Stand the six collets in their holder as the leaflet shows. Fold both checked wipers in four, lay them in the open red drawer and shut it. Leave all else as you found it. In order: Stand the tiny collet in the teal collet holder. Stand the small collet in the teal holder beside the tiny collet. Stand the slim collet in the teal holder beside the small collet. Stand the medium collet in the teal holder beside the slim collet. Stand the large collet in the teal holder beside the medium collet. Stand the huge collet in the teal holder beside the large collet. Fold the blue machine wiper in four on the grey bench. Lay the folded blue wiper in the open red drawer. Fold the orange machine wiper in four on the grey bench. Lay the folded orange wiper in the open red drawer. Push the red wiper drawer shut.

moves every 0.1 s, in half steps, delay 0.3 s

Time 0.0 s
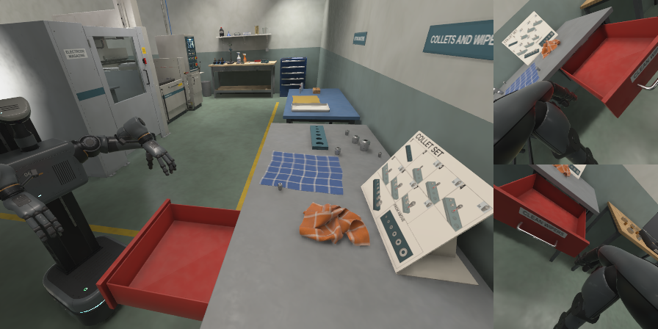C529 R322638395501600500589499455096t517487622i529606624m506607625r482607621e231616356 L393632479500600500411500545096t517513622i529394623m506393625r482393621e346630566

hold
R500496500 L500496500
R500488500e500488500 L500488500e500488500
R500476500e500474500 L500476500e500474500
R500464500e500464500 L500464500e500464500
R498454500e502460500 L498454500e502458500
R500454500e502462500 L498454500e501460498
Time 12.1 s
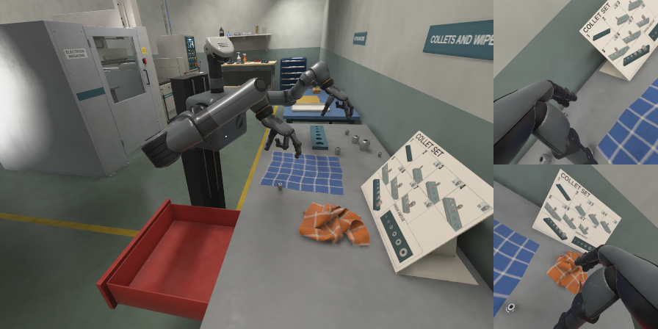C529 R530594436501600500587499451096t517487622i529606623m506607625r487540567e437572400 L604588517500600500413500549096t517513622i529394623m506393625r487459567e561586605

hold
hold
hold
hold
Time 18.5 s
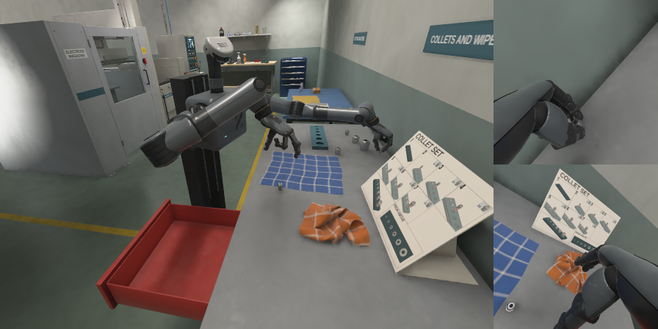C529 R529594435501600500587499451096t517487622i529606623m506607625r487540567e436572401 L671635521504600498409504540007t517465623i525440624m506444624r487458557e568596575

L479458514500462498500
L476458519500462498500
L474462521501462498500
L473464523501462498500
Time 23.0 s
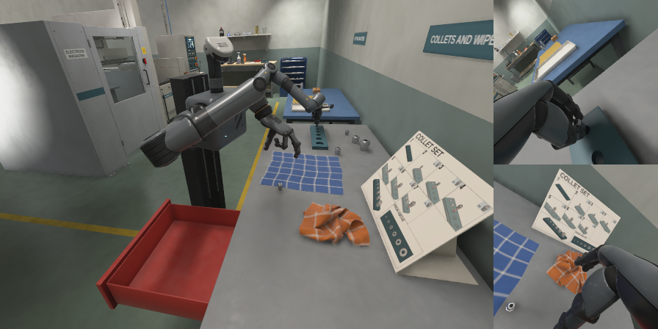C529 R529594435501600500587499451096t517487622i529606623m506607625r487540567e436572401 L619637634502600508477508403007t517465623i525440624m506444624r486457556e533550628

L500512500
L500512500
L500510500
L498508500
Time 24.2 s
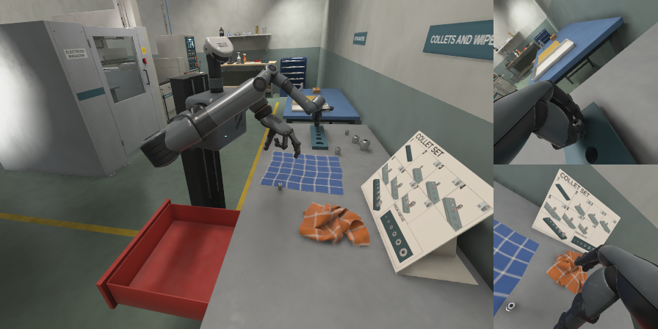C529 R529594435501600500587499451096t517487622i529606623m506607625r487540567e436572401 L619640633502600508477508403007t518465623i525440624m506444624r486457556e534552628

Lt500501500i500499500m500499500
Lt500501500i500499500m500498500
Lt500502500i500498500m500498500
Lt500503500i500498500m500497500
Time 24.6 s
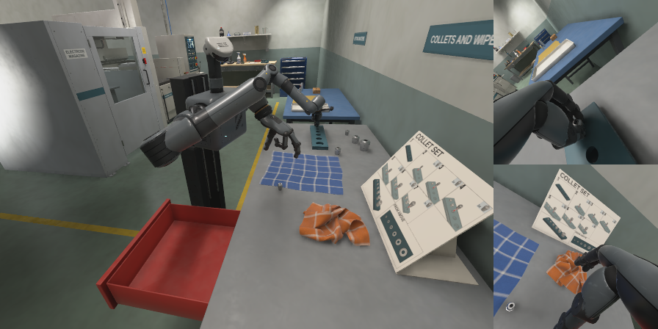C529 R529594435501600500587499451096t517487622i529606623m506607625r487540567e436572401 L619640633502600508477508403009t518466624i525439625m506443625r486457556e534552628

Lt500505500i500496500m500496500
Lt500506500
Li500499500
Lt500504500i500501500
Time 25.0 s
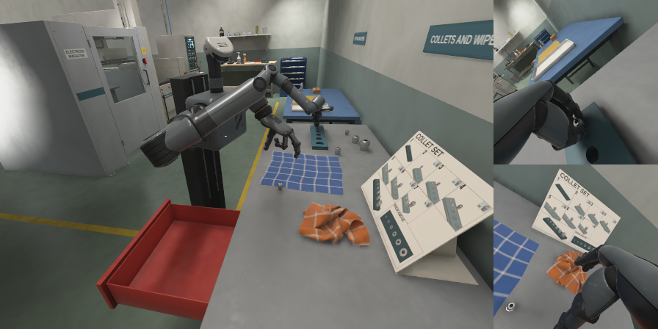C529 R529594435501600500587499451096t517487622i529606623m506607625r487540567e436572401 L619640633502600508477508403013t518468623i525437625m506440625r486457556e534552628

L500498500t500506500i500498500m500495500r500501503
R499502496500504500500 L500488500t499513500i501492500m500489500r500502506
R497506488500508500500 L501474496500502500500t499513500i501490500m500488500r500503507
R493510481500516500500 L500456484500506500500t499506500r500501506
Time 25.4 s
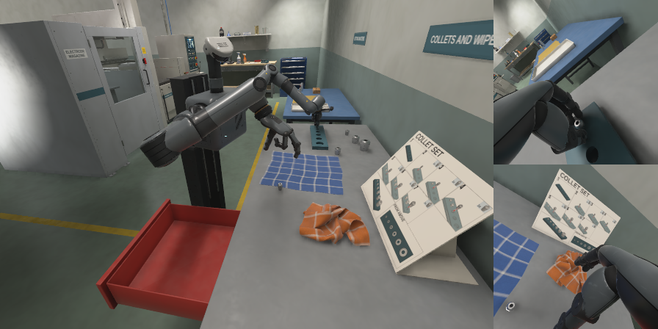C529 R529594435501600500587499451096t517487622i529606623m506607625r487540567e436572401 L619640633502600508477508403021t518473623i525435625m506437625r486457557e534552628

R491514473500522498500 L501450463498514500500t500500501r500501504
R489520464498528499500 L503460429498524500500t500498500
R489522457498534499500 L502476402498532500500r500500502
R489524457498536499500 L502490392498536500500
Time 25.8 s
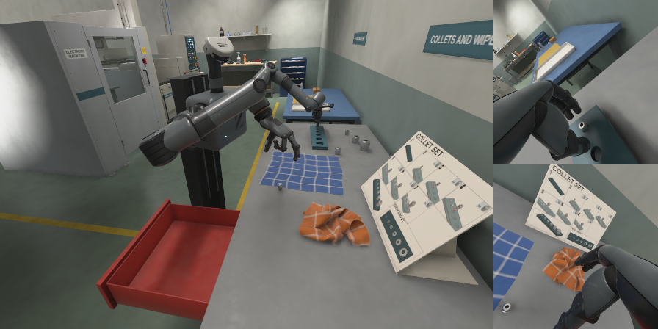C529 R528596432501600500581499442096t517487622i529606623m506607625r487540567e434571401 L619633630502600507472507404042t517484623i526425625m506425625r487460565e532547627

R490522459498534499500 L501496390496536501500
R489518466498528499500 L499500389497536503500
R493514473498522499500 L496502387497536503500
R495510481498516500500 L496504387498536500500
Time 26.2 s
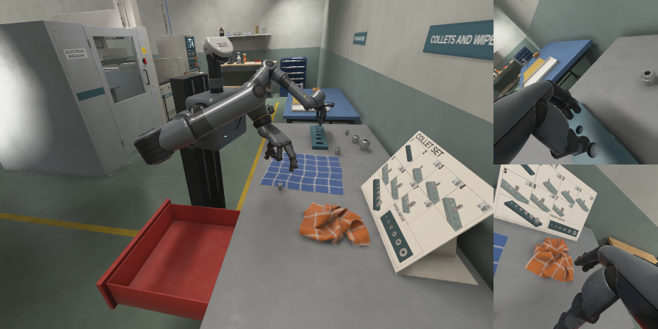C529 R526601423502600498564497423096t517487622i529606623m506607625r487540567e431570401 L620629608503600505449506414041t517482623i526425625m506425625r487460567e532547627

R497506488500510500500 L494504388498536500500
L490506389497536503500
L488504389497536503500
L487504390498536500500
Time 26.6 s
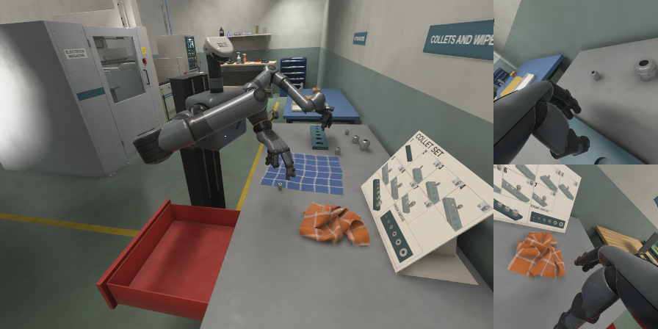C529 R524603418502600497554496416096t517487622i529606623m506607625r487540567e431570401 L619630587503600503430505428041t517482623i526425625m506425625r487460567e536553627

L485506390498536500500
L480506389498536500500
L476506389499538502500
L474506391500536502500e540548461
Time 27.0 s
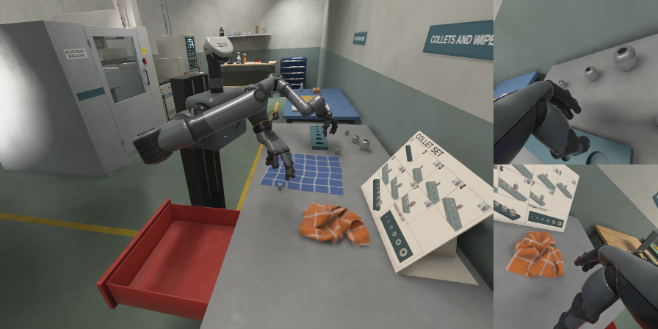C529 R524603418502600497554496416096t517487622i529606623m506607625r487540567e431570402 L616631563502600501414503449041t517482623i526425625m506425625r487460567e543565626

L473504393500536500500e537544458
L467502395498536500500e532544457
L461504396498536500500e530540455
L457504395498538500500e529536451
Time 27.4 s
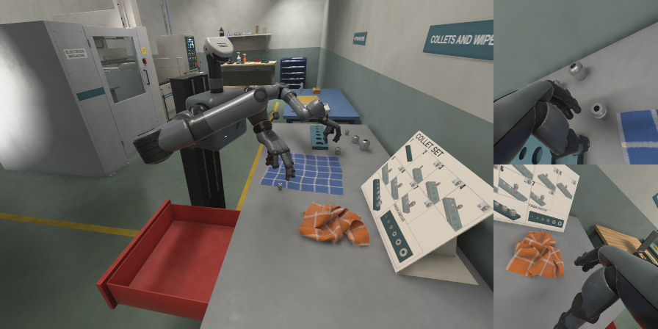C529 R524603418502600497554496416096t517487622i529606623m506607625r487540567e431570402 L612632539502600501403502474041t517482623i526425625m506425625r487460567e551577619

L454502398498538500500e527532450
L450502401500536500500e526530446
L445502405500536500500e523528445
R500500500 L439502406498538500500e519524446
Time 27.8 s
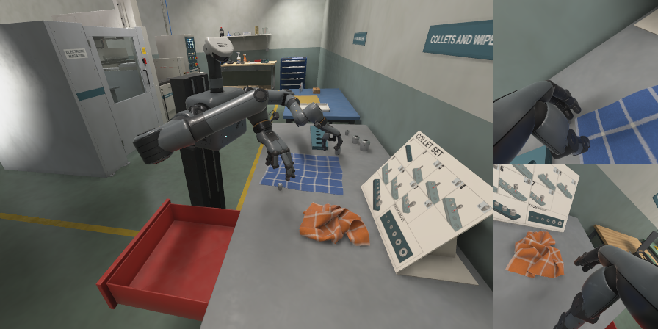C529 R524603418502600497554496416096t517487622i529606623m506607625r487540567e431570402 L603632517501600500400501502041t517482623i526425625m506425625r487460567e558586609

L436502411498536500500e517520446
L431500414498536500500e515518445
L426500418500538500500e512518443
L420500421500538500500e510516444
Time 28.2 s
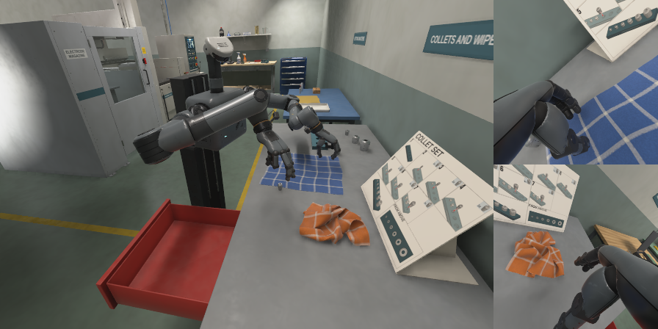C529 R524603418502600497554496416096t517487622i529606623m506607625r487540567e431570402 L590633494501600500405501532041t517482623i526425625m506425625r487460567e565593594

L415500427498538499500e507516445
L412498431498536499500e505512447
L410498436498536500500e505508445
L407498441498538500500
